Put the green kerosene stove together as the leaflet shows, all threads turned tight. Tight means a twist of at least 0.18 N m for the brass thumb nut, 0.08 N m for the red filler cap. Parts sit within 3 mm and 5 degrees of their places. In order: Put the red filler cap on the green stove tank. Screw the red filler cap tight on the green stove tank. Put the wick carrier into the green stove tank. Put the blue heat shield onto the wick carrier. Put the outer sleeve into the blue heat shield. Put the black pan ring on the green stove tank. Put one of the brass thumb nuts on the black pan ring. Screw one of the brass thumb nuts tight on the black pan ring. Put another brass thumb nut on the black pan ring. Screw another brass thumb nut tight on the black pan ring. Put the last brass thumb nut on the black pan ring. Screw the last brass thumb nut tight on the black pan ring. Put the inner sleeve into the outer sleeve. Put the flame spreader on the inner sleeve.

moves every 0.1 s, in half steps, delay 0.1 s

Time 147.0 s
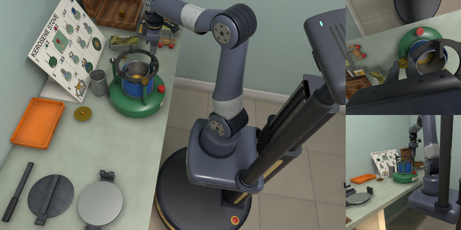C557 R499702461499600501480501402025e553618401

R500498502500620500500
R500498502500620500500
R500498502500618500500
R500498502502618500500
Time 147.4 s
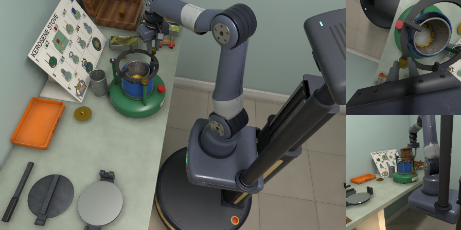C557 R499702461500600501411500454024e553618401

R500498502502620500500
R500498502500618500500
R500498502500620500500
R502498502502620500500
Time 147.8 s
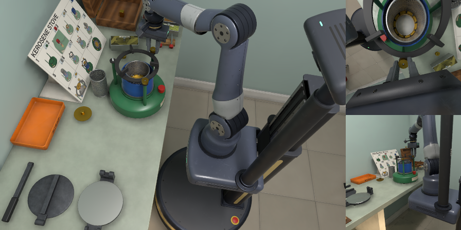C557 R499702461500600501409499542025e553618401

R502498502502618500500
R502498502502618500500
R502498502500618500500
R502498502500616500500
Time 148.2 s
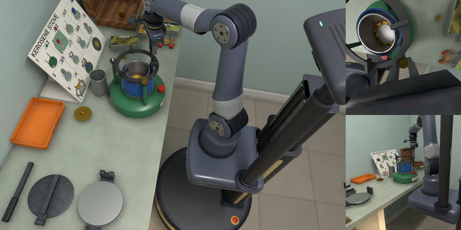C557 R499702461499600501476499597025e553618401

R502498502502620500500
R500498502502612500500
R500500502500572500506
R500500502500526500500
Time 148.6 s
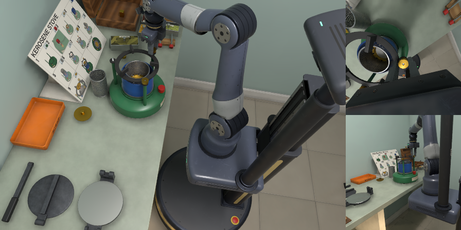C557 R499702461499600501555499584026e553618401

hold
R502500500
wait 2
R502500500500464500510
R502500500500428500508
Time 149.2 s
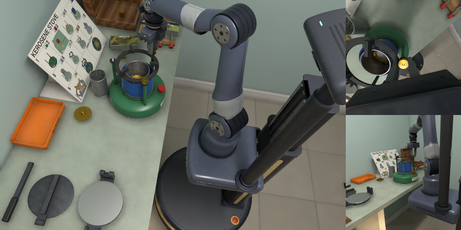C557 R499702461499600501559499581026e553618401

R502500500502416500500
R500500500502416500500
R500498500500416500500
R500498500500420500495
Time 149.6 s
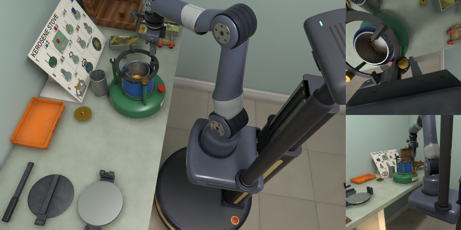C557 R499702461499600502505498600034e553618401

R500500500500450500500
R502500500500484500495
hold
R500500502500500500495
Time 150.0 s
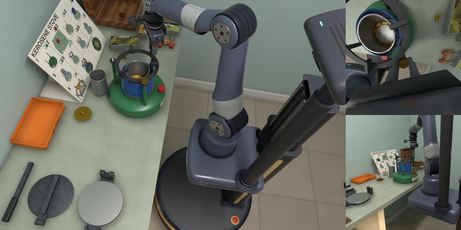C557 R499702461499600502467498594027e553618401

hold
R500500502500508500495
R500500502500536500504
R500500502500566500500
R500498502500580500500
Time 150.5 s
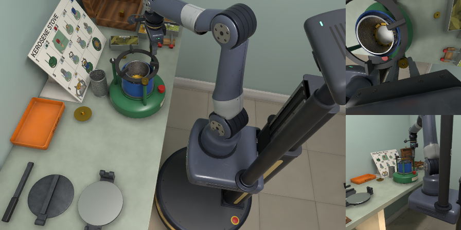C557 R499702461499600501478499597026e553618401

R500498502502582500500
R500500502502584500504
R500500502500580500504
R502500500500552500504
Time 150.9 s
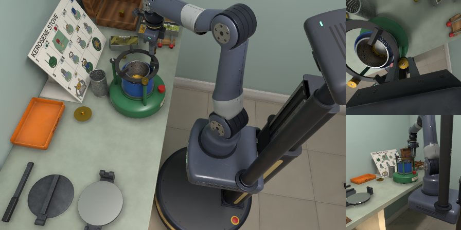C557 R499702461499600502535499594027e553618401

R502500500
R502498500500504500500
hold
hold
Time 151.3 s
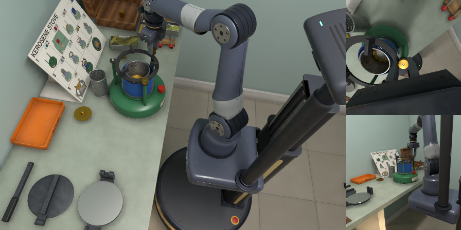C557 R499702461499600501556499583026e553618401

hold
R502498500500500500510
R502498500500500500508
hold
R500500500
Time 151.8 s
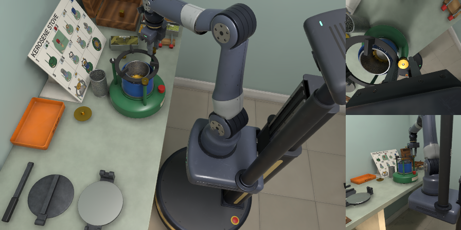C557 R499702461499600501556499583034e553618401

hold
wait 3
R500486500500492500500
R500470502500482500500
R492452509500458500500
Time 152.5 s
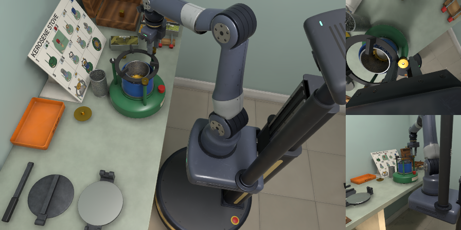C557 R499700461499600501552499585034e553618401

R483444519500432500503
R465474537500412500500
R452516555500404500500
R443550563500406500500
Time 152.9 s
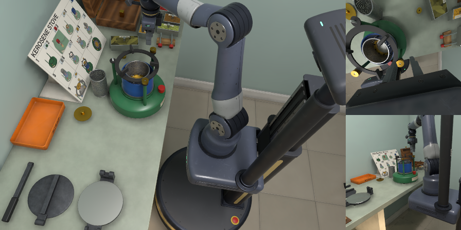C557 R493692467499600502501498600037e551619403

R443562561500416500500
R443568561500418500500
R445568562502418502504
R445568562502418502500
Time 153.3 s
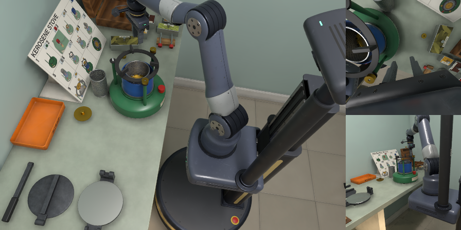C557 R480706481500600501440499580039e537628418

R445570564502416502500
R445572562500418500500
R450576557500418500500
R458586546502422502500
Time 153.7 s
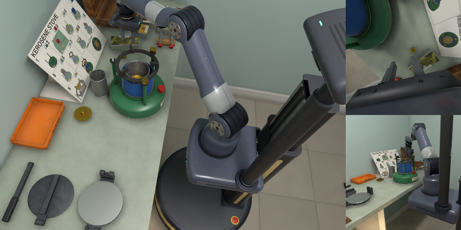C557 R468722495500600501404500528041e525644432

R467590537502426502503
R478590525502436500500
R488586514502448500500
R495564503502464502500
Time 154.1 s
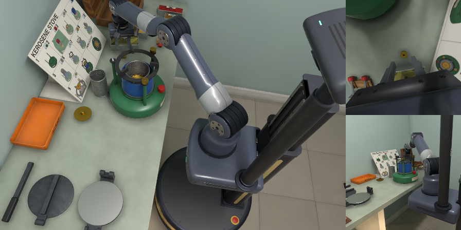C557 R461741502500600501403500477044e517661441

R500536500500480502500
R502516498500492500500
hold
R502498498
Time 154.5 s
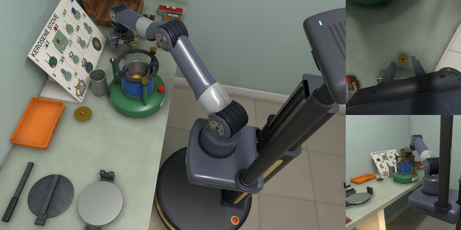C557 R461749503499600501407500463044e515665443

hold
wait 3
R503496496
hold
hold
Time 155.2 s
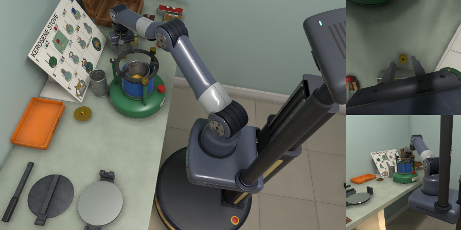C557 R461749503499600501407500464044e515665442

R500498500
hold
R502504498500498500496
R502516498
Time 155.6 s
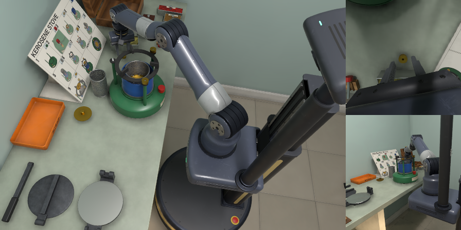C557 R461749503499600501407500464044e515665442

R502526498500500500496
R502530498
R502522498500500500496
hold
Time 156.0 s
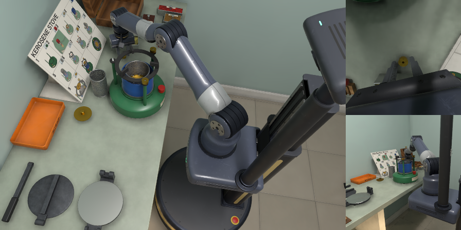C557 R461754502500600501407500463036e515667443

R500500498502500502496
hold
R502498498500500500496
hold
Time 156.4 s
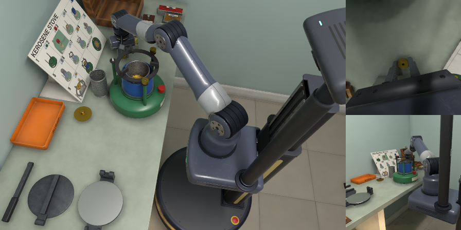C557 R461756502499600502407499463028e515667443

R502498500500500500496
hold
hold
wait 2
R500484498500488500500
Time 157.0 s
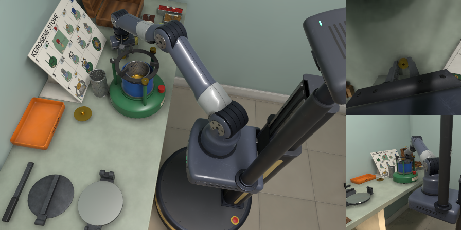C557 R461756503499600502407500463026e515667443

R500468498500474500500
R500444498500454500500
R502424498500432500500
R503406492500416500500
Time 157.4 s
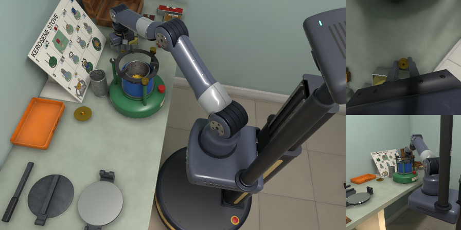C557 R461747502499600501420500440026e516665442

R502398486500402500500
R500404474500396500500
R501414460500394500500
R499426447500396500500
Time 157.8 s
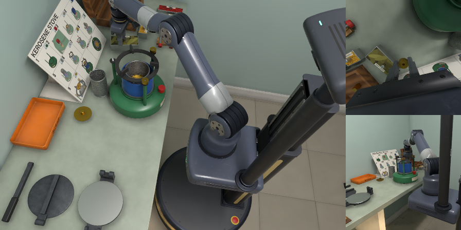C557 R461726498499600501482501402026e518655438

R498436437500396498500
R500444427502396498500
R499444421500392500500
R499448421500394500500
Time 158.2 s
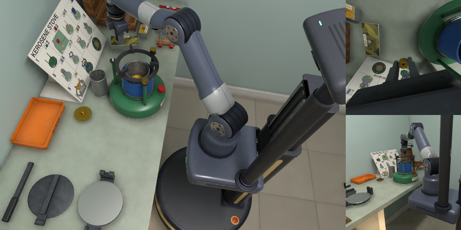C557 R461713484499600502558502418026e522643428

R499448419500392500500
R499450421500396500500
R499450421498396500500
R499448419498394500500
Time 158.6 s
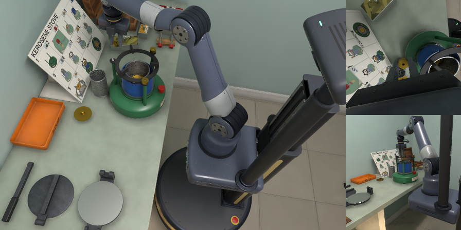C557 R460702466499600502599502486026e527633416

R499450421500396500500
R499452423500398500500
R499460431500408500500
R499486455500440500500
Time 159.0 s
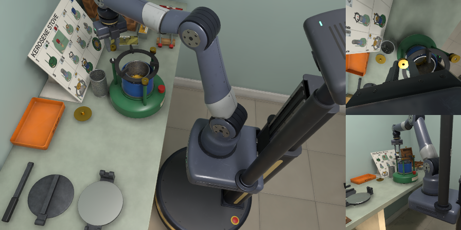C557 R460692449499600502581500559026e531626406

R500508478500470500500
R501512494
R502504498
hold
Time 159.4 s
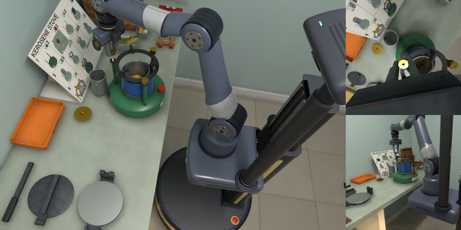C557 R459692444499600502566500575026e533625403

R502498500
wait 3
R502500502
hold
hold
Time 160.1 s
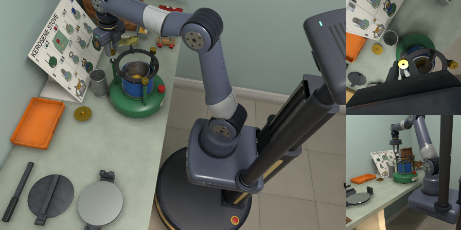C557 R459693445499600501567500574026e533625403

hold
R500504500
R500512500
R500520500
R502522500
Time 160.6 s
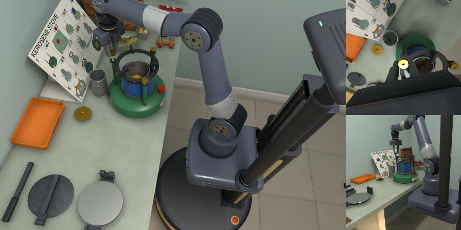C557 R459694445499600501567500574026e533625403

R502522500
R502518500
R502516500
R502512500
